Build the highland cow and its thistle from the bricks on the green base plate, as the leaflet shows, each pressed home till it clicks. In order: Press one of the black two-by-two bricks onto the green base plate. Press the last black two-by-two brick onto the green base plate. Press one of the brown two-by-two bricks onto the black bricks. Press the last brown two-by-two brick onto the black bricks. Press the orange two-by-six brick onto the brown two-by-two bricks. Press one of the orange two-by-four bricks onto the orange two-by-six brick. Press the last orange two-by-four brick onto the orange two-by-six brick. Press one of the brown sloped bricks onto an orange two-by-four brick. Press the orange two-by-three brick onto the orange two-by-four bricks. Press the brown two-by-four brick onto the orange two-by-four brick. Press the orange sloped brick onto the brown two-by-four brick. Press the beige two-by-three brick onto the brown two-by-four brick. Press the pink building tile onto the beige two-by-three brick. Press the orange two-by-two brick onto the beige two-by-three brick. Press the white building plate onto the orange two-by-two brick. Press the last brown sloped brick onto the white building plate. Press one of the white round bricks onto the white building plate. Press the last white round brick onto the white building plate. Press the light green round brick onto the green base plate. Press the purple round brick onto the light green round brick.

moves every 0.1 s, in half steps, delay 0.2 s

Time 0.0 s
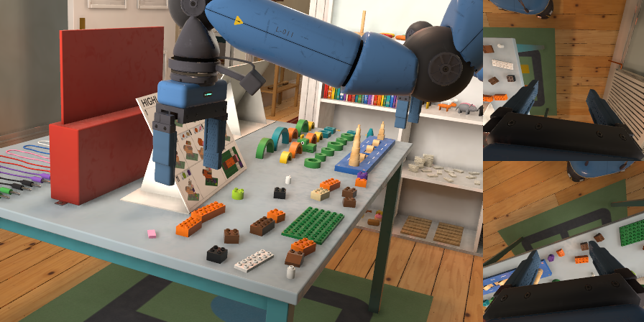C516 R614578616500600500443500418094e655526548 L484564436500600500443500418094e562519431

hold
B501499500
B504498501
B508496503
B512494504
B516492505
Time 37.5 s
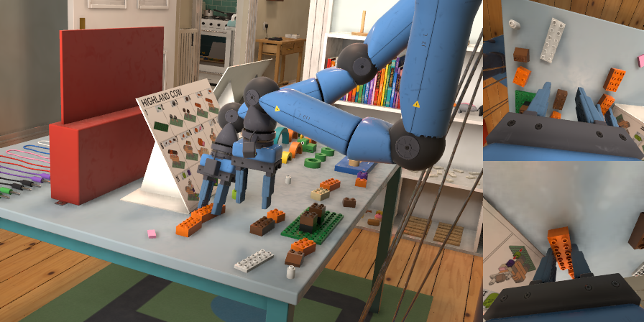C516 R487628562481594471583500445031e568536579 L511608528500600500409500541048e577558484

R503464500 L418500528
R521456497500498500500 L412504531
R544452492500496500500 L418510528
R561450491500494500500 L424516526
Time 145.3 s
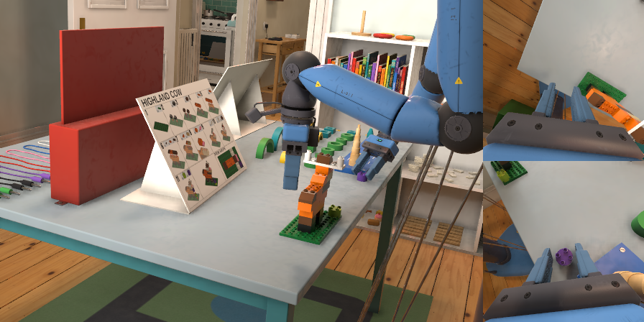C516 R597627652444571456438500579038e628542610 L529593519500600500509500600032e593546473

hold
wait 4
R502482496
R498462489
R475450466
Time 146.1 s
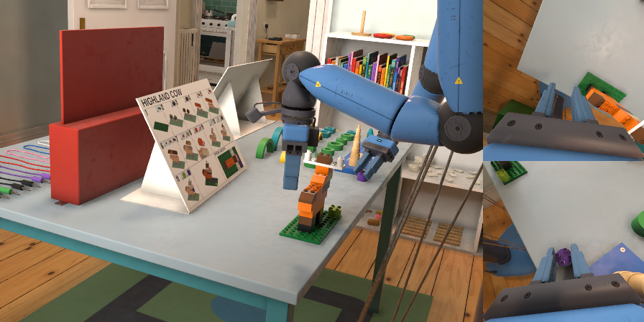C516 R597627652444571456438500579030e628542611 L529593519500600500509500600032e593546473

R449446443
R426452424499498501500
R413462415
R407468411500498503500
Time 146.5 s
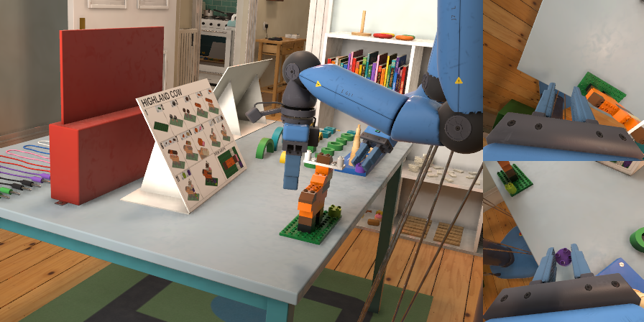C516 R592617646445572457438500579030e627546597 L529593519500600500509500600032e593546473

R409470410500498503500
R412474405
R421478397497498503500
R440490388
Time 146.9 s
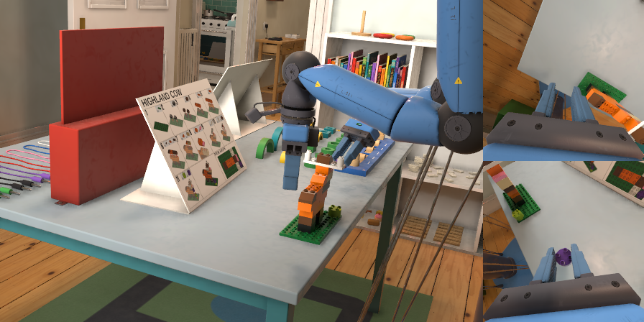C516 R572610627446572456437500578030e628548579 L529593519500600500509500600032e593546473

R461502379500498503500
R491518376500498503500
R517532378
R520538385499498501500
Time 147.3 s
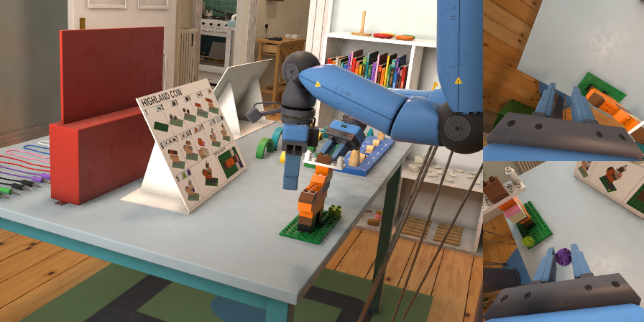C516 R559608603446571455436500577030e637546567 L529593519500600500509500600032e593546473

R515536397
R508526423
R503516449
R499508474
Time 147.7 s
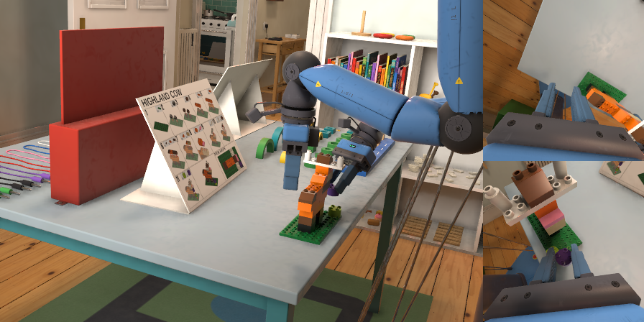C516 R562615578447571454435500576030e652542561 L529593519500600500509500600032e593546473

hold
R501500499
hold
hold
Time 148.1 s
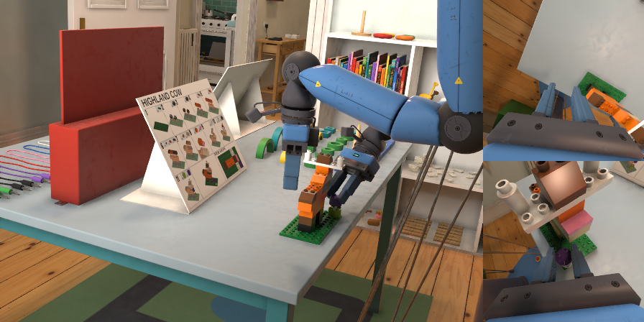C516 R562618571447571454435500576030e656541563 L529593519500600500509500600032e593546473

R500504500
R499506499
R499506499
R500506500
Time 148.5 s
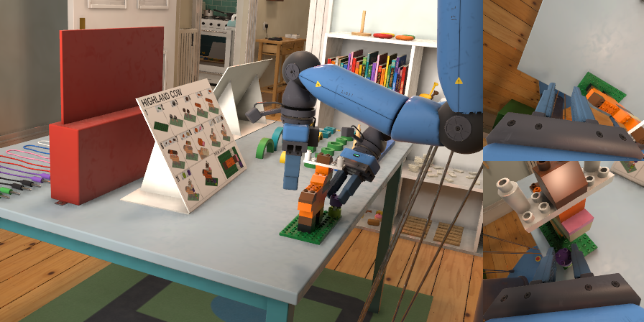C516 R563618571447571454435500576030e656541563 L529593519500600500509500600032e593546473

R500506500
R500508500
R500510500
R500514500
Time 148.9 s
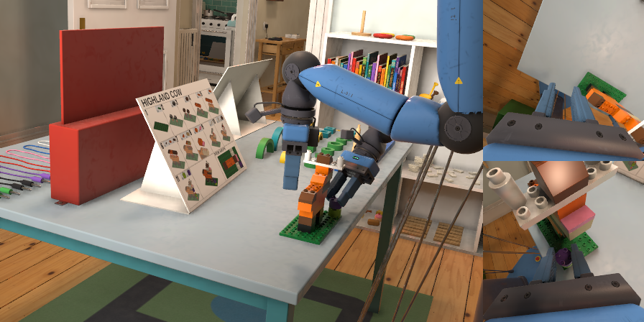C516 R562619571447571454435500576030e656542563 L529593519500600500509500600032e593546473

hold
hold
R500504500501500499509
R500500500501500499518
hold
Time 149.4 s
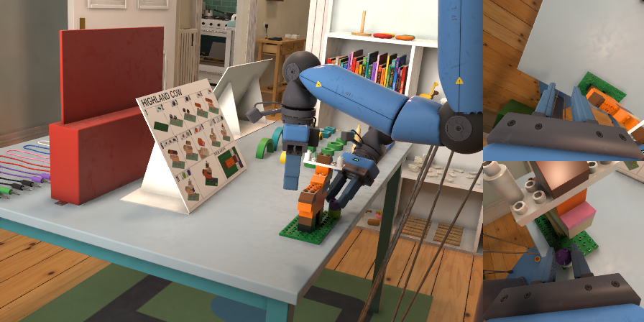C516 R562620571446570454435500576031e655542563 L529593519500600500509500600032e593546473

hold
R500498500500500500500
hold
hold
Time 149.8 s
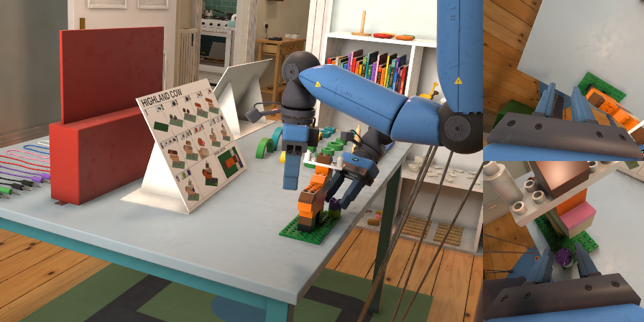C516 R562620571447571454435500576049e656542564 L529593519500600500509500600032e593546473

hold
R508492506 L505494490
R518480514501500499500 L513486478
R534468529508500490500 L525474459
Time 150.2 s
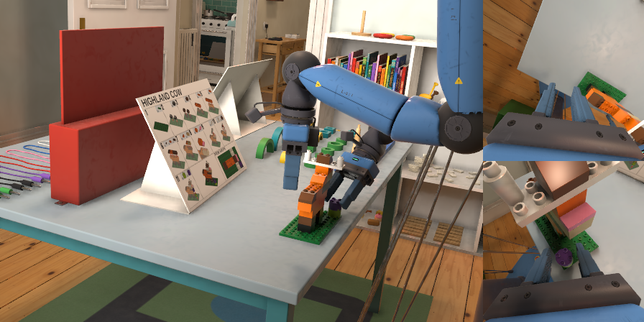C516 R562620571446571454435500576049e656542563 L529593519500600500509500600032e593546473

R550460541517500480540 L534464442500500500540
R568458557526500469540 L544456429500500500540
R579460567533500462540 L547452420500500500540
R579466567535500461540 L544454426500500500540
